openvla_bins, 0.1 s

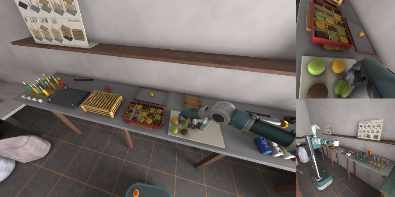R 216 140 583, 1 70 71, -62 -56 56, 27, tips 15 18 124, 15 76 125, 7 44 74, -10 41 66, -21 39 60. Base. Head 9 46. Camera 542, 0 -70 -72

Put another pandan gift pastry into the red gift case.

128 128 128 128 128 128 62 128 132 128 128 124 128 128 128 128 128 128 128 128 128 128 128 128 128 128 128
